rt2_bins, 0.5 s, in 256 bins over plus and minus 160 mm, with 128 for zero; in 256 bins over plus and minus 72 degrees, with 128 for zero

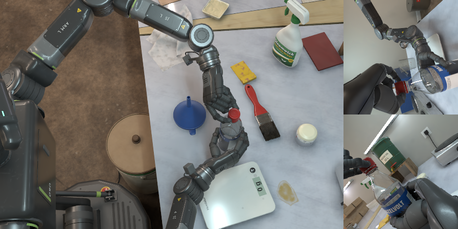R 591 117 113, 26 96 -9, 96 -24 17, 56, tips 16 17 124, 19 90 126, 3 87 125, -13 85 122, -27 84 111. L 603 124 236, 68 -48 -55, 58 82 0, 8, tips 13 -40 121, 16 -81 121, 6 -45 63, -10 -41 57, -22 -41 51. Camera 427 -381 1231, 0 46 -89, 99 -13 -7

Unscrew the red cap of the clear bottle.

0 128 129 128 128 128 128 146 128 128 128 128 128 128 128 128 128 128 128 128 128 128 128 125 129 128 128 128 164 255 128 128 128 128 128 128 128 128 128 128 127 127 128 128 128
